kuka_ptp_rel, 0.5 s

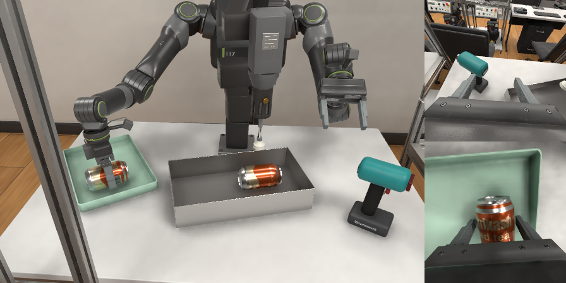R joints 54 30 48 31 -100 -126, 684 -392 27, 9 11 -99, 86 50 13, 84. L joints 44 15 107 8 -92 13, 689 234 226, 85 0 -53, 0 -100 1, 80. Torso joints 629. Camera 1482 -18 657, -85 -8 -53, -8 100 -1

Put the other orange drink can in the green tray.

R: PTP_REL {A1 -0.48, A2 4.83, A3 9.34, A4 10.02, A5 -4.95, A6 4.14}
R: GRIP(90.0)
